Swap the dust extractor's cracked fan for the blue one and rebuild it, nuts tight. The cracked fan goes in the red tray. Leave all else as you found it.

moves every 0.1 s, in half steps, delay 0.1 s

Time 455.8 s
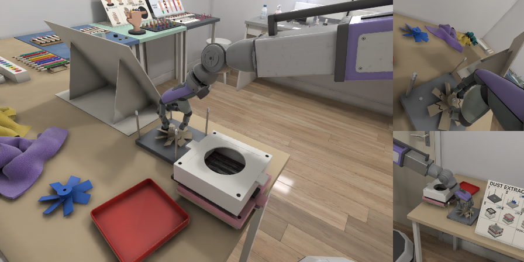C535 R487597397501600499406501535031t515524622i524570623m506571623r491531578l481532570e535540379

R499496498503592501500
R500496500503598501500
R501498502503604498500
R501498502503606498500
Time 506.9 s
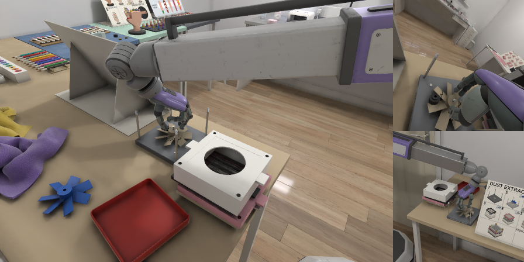C535 R487597396500600500594500533031t515524622i524571623m506571623r492531579l482532571e485542375

Rt500505500
Rt500504500i500496500m500494500
Rt500504500i500496500m500494500
Rt500504500i500496500m500494500
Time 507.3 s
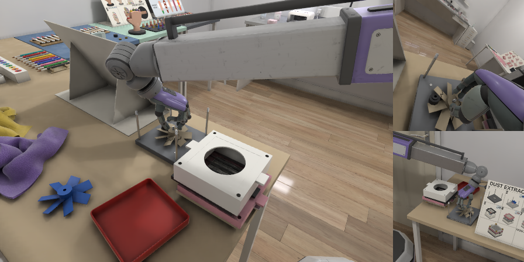C535 R487597396500600500594500533020t515530622i524566623m506563623r492531579l482532571e485542375

Rt500504500i500496500m500494500
Rt500504500i500496500m500494500
Rt500504500i500496499m500494500
Rt500504500i500496499m500494500
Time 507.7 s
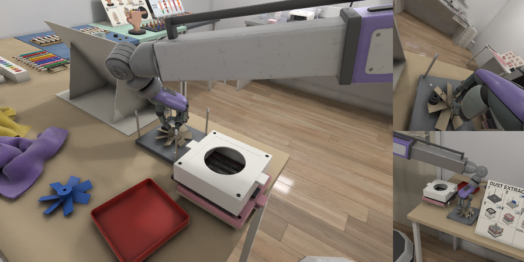C535 R487597396500600500594500533007t515535622i524560622m506555623r492531579l482532571e485542375

Rt500504500
Rt499504500i500500501
Rt499504500
Rt500499500
